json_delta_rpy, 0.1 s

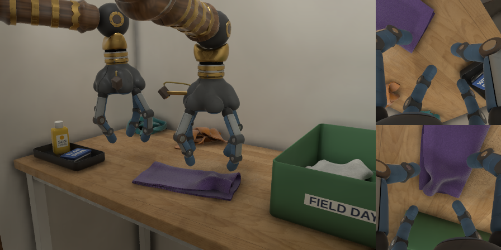R 448 -160 90, 0 0 -100, 91 -41 0, 89, tips 0 -54 179, 75 0 179, 0 54 179, -75 0 179. L 421 80 116, 4 -4 -100, -100 6 -4, 40, tips 0 42 179, 70 0 179, 0 -17 179, -69 0 179. Base. Camera -181 -481 339, 83 50 -25, 52 -86 0

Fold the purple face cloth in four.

{"right": {"position": {"x": 0.1, "y": 2.7, "z": 0.4}, "rotation": {"roll": -0.2, "pitch": -0.1, "yaw": -2.7}}, "left": {"position": {"x": 1.2, "y": 6.5, "z": 4.8}, "rotation": {"roll": 0.4, "pitch": 0.9, "yaw": -1.6}}}
